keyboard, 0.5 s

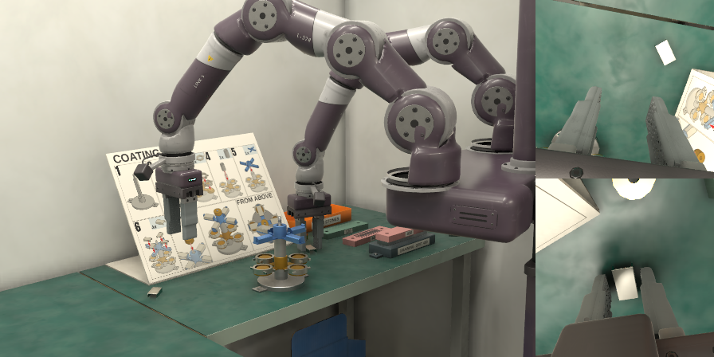R 88 502 1643, 0 100 0, 92 0 38, 32. L -179 378 1352, 1 100 0, -64 0 77, 46. Base. Camera 519, -1 20 98, 100 3 0

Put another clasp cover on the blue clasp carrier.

R> f2 x32
